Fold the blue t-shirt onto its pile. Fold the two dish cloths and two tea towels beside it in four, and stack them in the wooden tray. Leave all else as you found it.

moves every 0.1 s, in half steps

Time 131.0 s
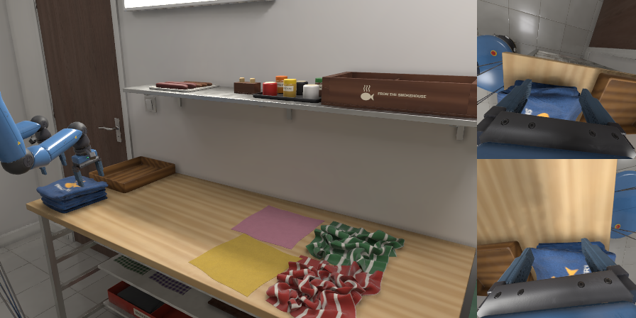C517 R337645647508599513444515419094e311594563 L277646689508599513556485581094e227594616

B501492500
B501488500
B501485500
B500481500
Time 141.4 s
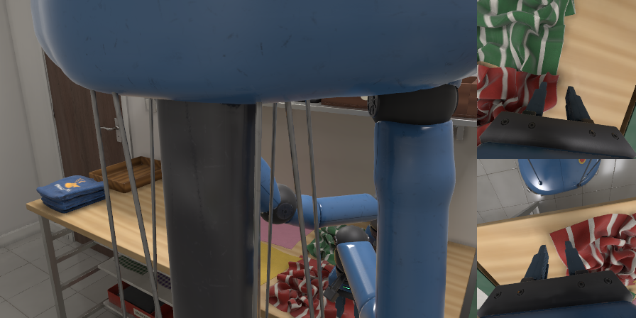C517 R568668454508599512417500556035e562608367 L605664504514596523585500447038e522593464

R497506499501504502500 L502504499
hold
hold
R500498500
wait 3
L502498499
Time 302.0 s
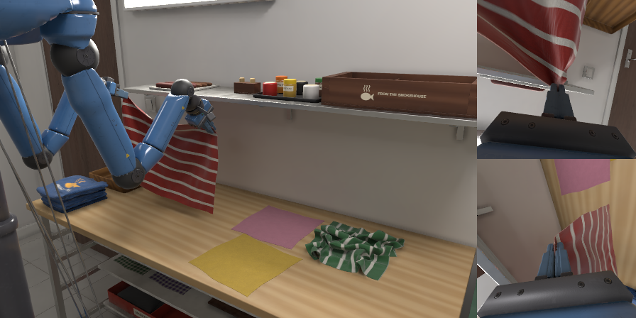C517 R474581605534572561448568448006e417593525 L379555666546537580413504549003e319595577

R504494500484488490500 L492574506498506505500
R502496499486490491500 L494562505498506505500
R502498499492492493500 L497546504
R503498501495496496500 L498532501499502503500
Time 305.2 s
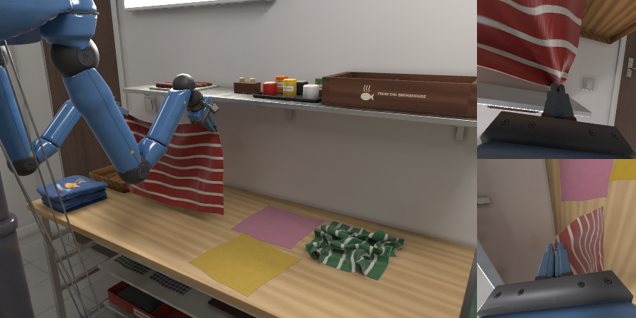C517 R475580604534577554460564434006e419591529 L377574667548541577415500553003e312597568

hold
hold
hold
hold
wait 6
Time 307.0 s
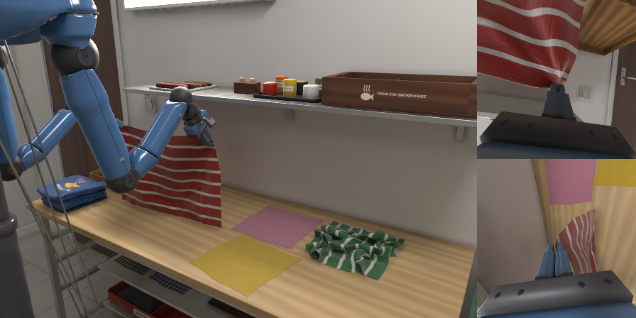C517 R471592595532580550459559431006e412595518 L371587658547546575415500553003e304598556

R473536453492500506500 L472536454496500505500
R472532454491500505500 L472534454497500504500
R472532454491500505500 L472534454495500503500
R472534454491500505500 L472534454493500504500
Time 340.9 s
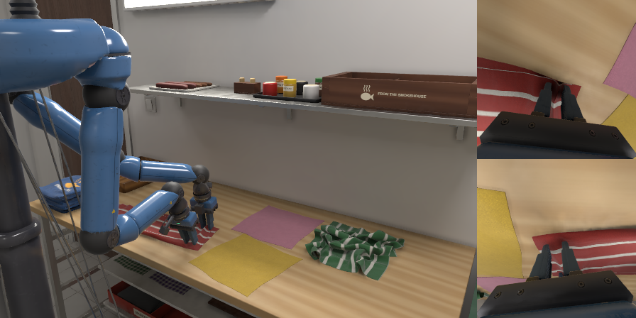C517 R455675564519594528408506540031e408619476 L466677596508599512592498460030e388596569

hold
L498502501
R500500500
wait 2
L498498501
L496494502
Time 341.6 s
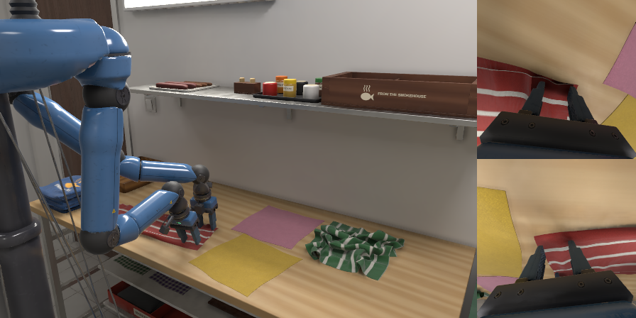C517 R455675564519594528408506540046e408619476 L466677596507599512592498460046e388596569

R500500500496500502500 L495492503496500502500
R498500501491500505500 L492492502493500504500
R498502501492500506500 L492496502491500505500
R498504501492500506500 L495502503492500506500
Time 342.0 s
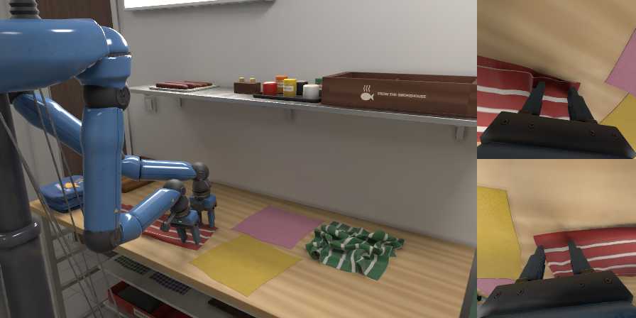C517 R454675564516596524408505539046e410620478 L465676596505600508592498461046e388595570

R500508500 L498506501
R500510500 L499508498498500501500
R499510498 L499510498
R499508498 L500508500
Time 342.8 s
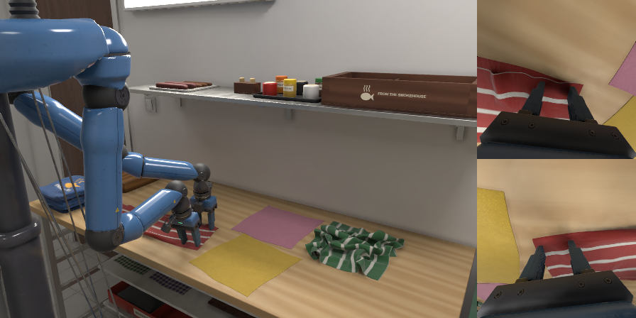C517 R454677564514596522408505539046e410620480 L465677596503600505592499461046e390592571

R499506498501498506494 L498506501501500502493
R502504499502498504500
R502504499501500502493
R500504500500500500504 L498506501501500502504
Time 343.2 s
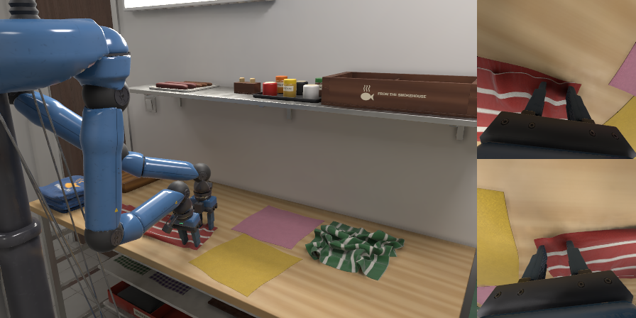C517 R455677564511596524408501539039e410620480 L465677596503600506592499461039e391592571

L497506499
hold
R500504500500500500495 L497506499500500500494
hold
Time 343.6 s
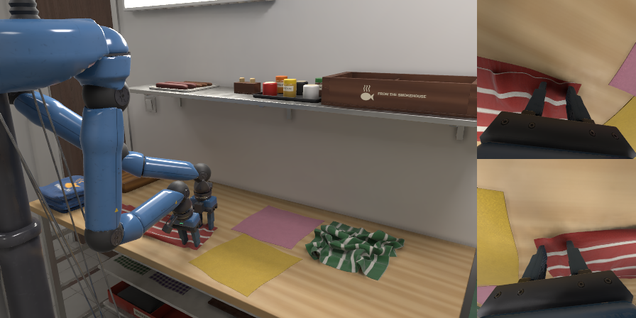C517 R454677564511596524408501539040e410620480 L465677596503600506592500461040e391592571

R500504500500500500494
hold
hold
hold
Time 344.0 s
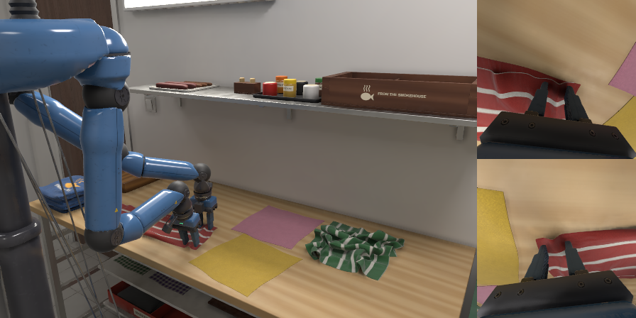C517 R454677564511596524408501539034e410620480 L465677596503600506592500461034e391592571

R500504500498500501494 L497506499501500502494
hold
hold
R500504500500500500494 L498506501500500500494
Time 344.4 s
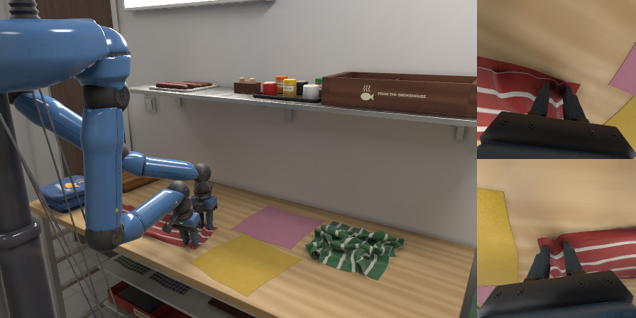C517 R454677564511597523408501539029e410620480 L465677596503600506592500461028e391592571

hold
hold
R500504500500500500493 L496506500501500502494
hold
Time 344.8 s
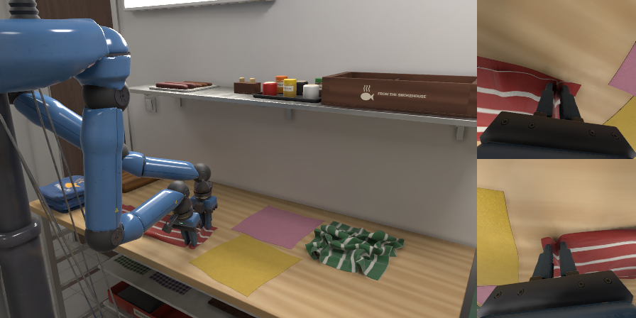C517 R454677564512597523408502539016e410620480 L465677596503600506592500461017e391592571

hold
R500504500501500502494 L497506499500500500493
hold
hold
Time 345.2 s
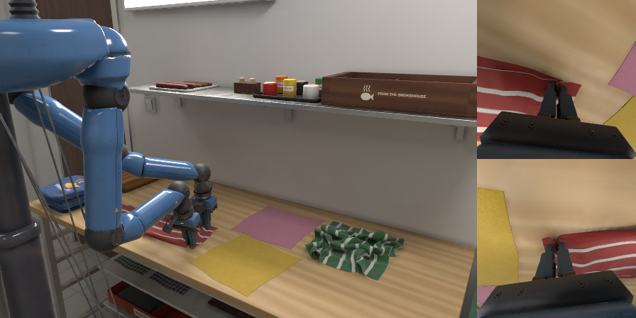C517 R455677564511596524408501539011e410620480 L465677596503600506592499461010e391592571

R500504500500500500497 L498506501501500502497
R500504500500500500497
hold
R499504498498500501495 L496506500500500500495
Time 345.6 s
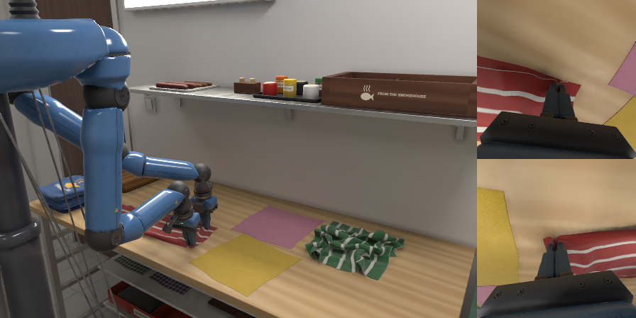C517 R455677564511596524408501539006e410620480 L465677596503600506592500461005e391591571

hold
hold
hold
hold
R500504500500500500500
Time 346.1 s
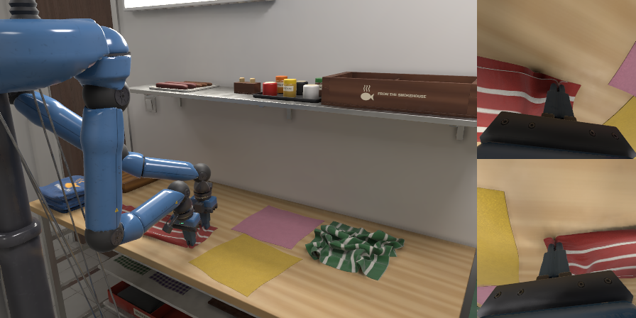C517 R455677564511597524408501539003e410620480 L465677596503600506592499461003e391592571

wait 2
L498502501501500502510
L498498501501500502523
L500494500
L502490499500502500540
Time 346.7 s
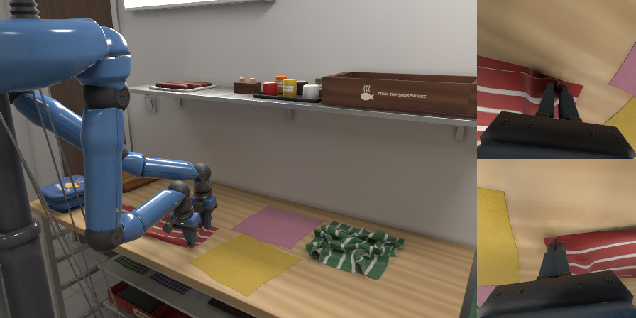C517 R455677564511597524408501539003e410620480 L465677596502600506592500461021e391592571

L505488497500502500527
L504490495
L504494498
L502498499
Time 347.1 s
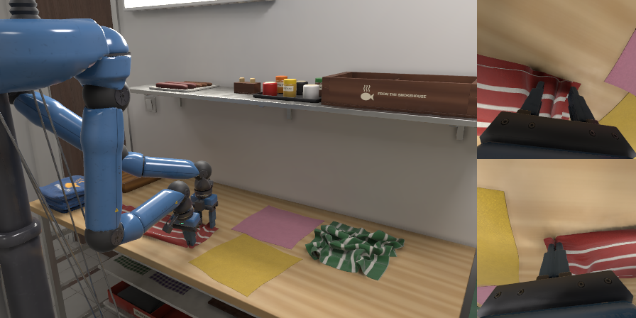C517 R455677564511597524408501539003e410620480 L465675596502600506592500460048e391592571

hold
hold
L504506500501506502500
L509510500500512504500
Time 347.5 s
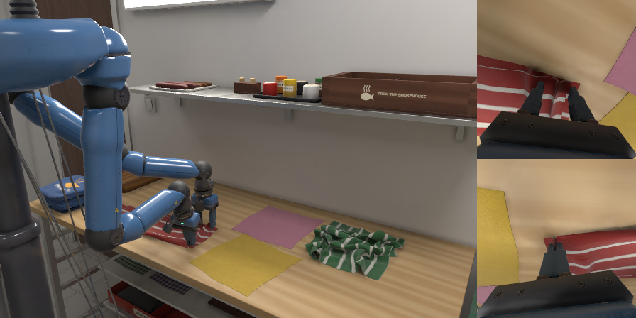C517 R455677564511597524408501539003e410620480 L466675596502600507591501458048e392591571

L508510498500508504500
L504510498
L500510500
L498508501
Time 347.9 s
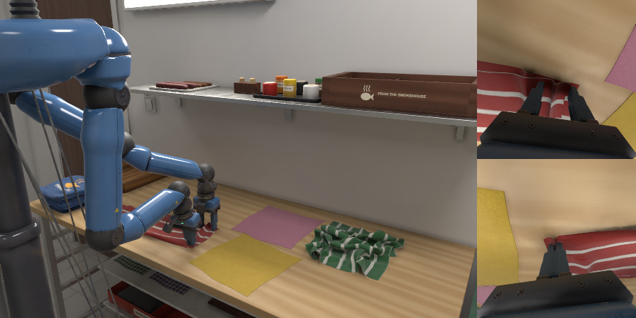C517 R455677564511597524408501539003e410620480 L467677595500600507589503455048e397584572

L498506501
hold
hold
L496506502501500502493
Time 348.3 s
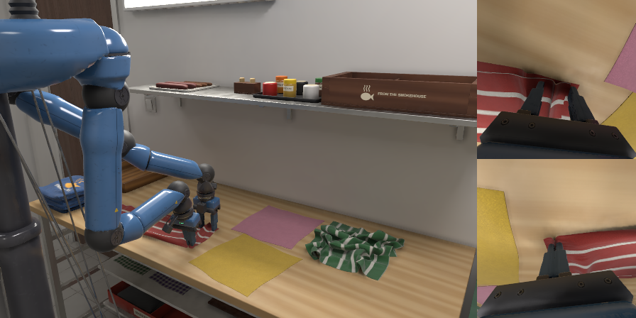C517 R455677564511596524408501539003e410620480 L467677595501600506589502455048e398583572

L493506504501500502490
L491506505503500501490
L488506504501500502490
L488506504502500504500
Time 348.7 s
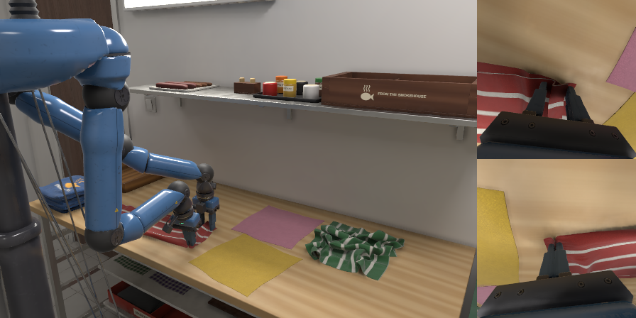C517 R455677564511596524408501539003e410620480 L466677596501600507589503455038e396586572

L488506504502500504490
L488506504502500504490
L489506506502498504490
L489506506
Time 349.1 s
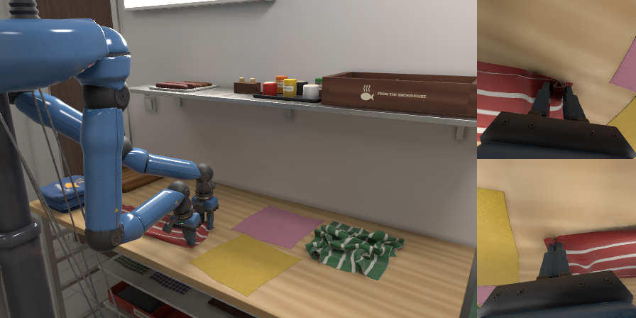C517 R455677564511596524408501539003e410620480 L465677597499600508589504455028e395588572

L488506504502500504490
L488506504
L488506504502500504500
L488506504502500504491
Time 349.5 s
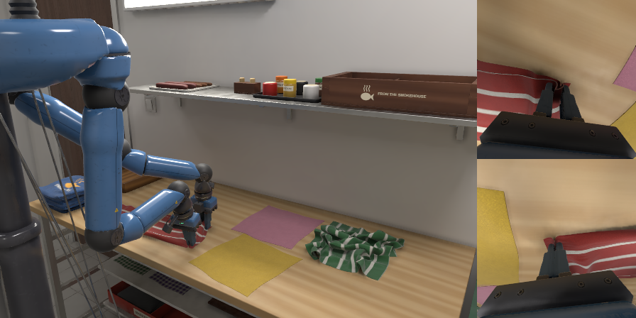C517 R455677564511596524408501539003e410620480 L464677597498600508589505455019e393589572

L488506504501500502491
L489506506501500502491
L489506506
L492506502501500502493
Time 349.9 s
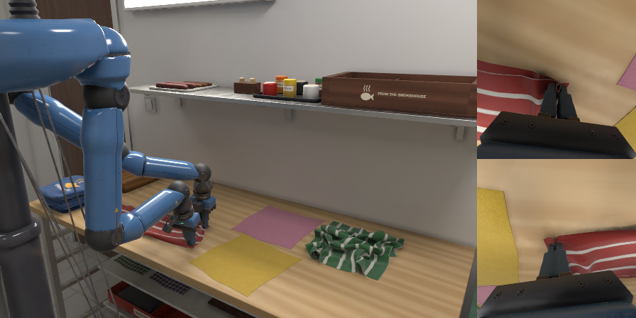C517 R455677564511596524408501539003e410620480 L462677598498600508589506455010e391591572

L494504501501500502495
L496504502501500502495
L496506502500500500495
hold
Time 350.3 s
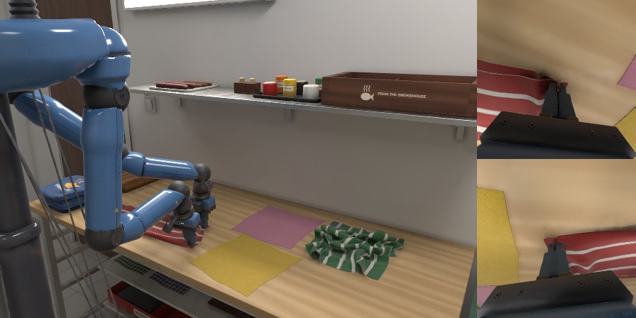C517 R455677564511596524408501539003e410620480 L462677598498600508589505455007e391592571

hold
hold
hold
R496498500499500498500 L498498501498498501500
R495488503501498497500 L497492499497496499500
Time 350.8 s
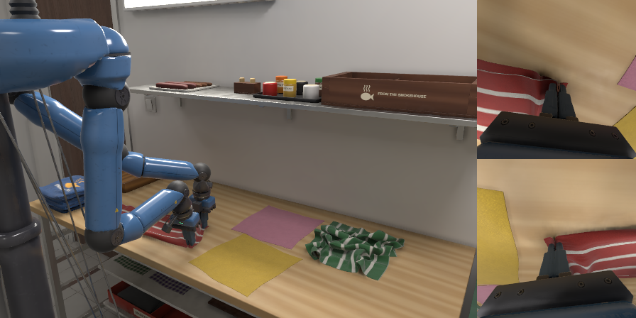C517 R454676564512596524408502538003e410620480 L462677598498600507590505456007e391592572

R491476505502496495500 L500482500495494496500
R488466506503496494500 L501472497495492494500
R482458509505498493500 L503462496493488490500
R480452510504500491500 L503456496490488489500
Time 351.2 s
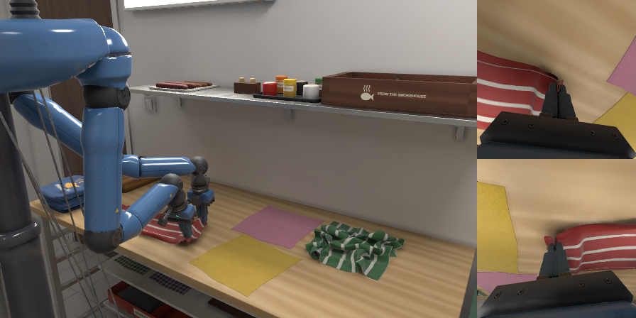C517 R452669566515595527407505537003e410620478 L462671598503600503592499462007e386597571

R479450511503502489500 L499452498491496491500
R479450511503508489500 L496450500492506493500
R478450509504510491500 L489448501491510496500
R478452509504510491500 L486446503491510496500
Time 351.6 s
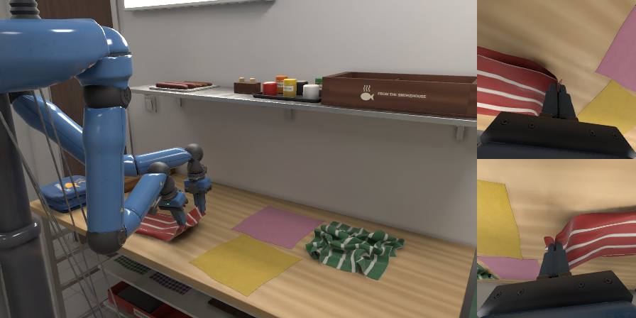C517 R447658568524593529410511541003e413619476 L461660597508600496591491460007e381601572

R480458508503508492500 L485450506493508495500
R483466507501506493500 L485458506494508497500
R487474505502506495500 L488470504495506498500
R490482503503504496500 L492478502496504497500
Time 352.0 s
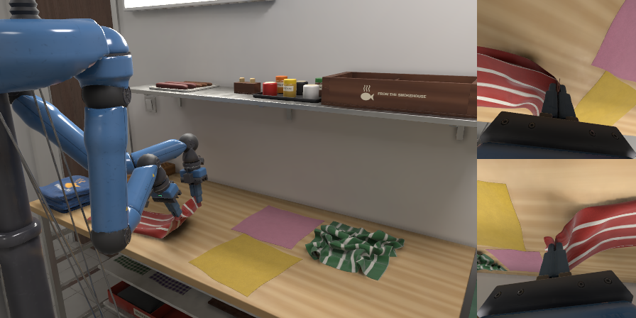C517 R443650570532590529413515547003e415620477 L458650599511599491588486455007e378602574

R496492502 L496488500
R498498501
hold
hold
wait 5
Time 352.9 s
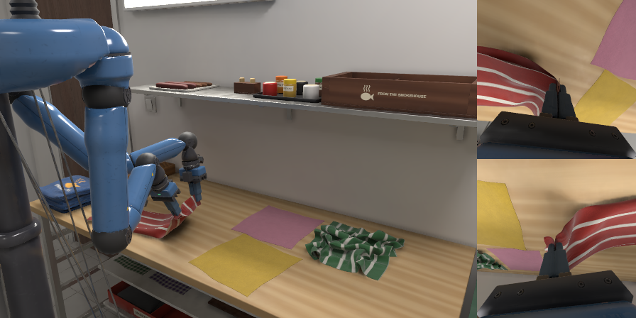C517 R442649570532590529413515547003e416620477 L457649599512599490588485455007e378603574

B500502500
B500508500
B499517500
L496498502 B498526500
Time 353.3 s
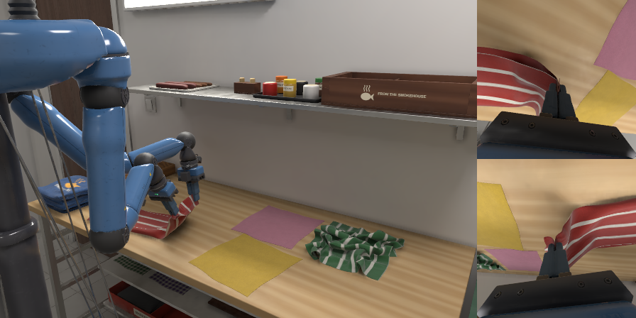C517 R440649571531590529413515547003e413620479 L455649600511599490588486455007e374603575

B498535500
B497542500
B497548500
B497552501
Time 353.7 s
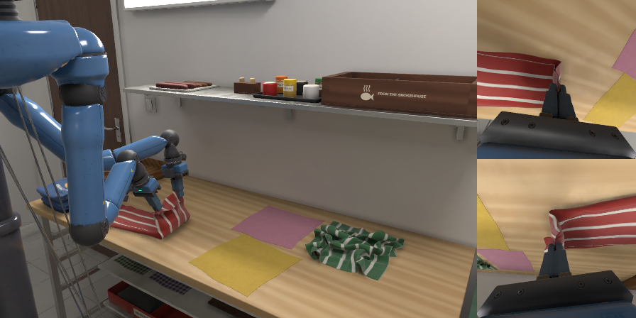C517 R421649582532590529413515547003e397620487 L436649610512599490588485455007e359603584

B497555501
B496557500
B496557500
B497557500
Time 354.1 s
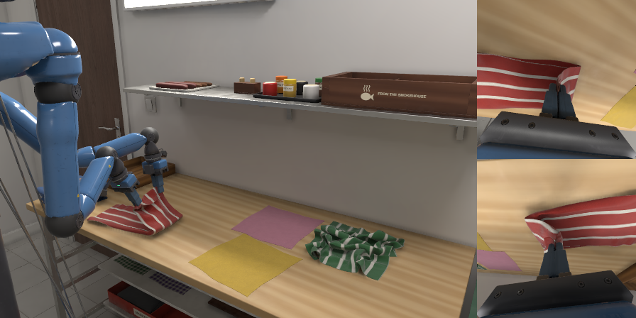C517 R398649594532590529413516547003e375620500 L413649623512599490588485455007e336603596

B497556500
R502500499 B497553500
B497547501
B497541501
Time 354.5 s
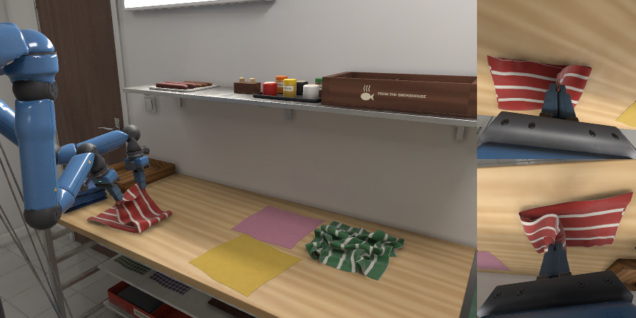C517 R380649605532590529413516547003e354620511 L395649633512599490588485455007e315603608

B498535500
B498528500
B499519500
B499510500
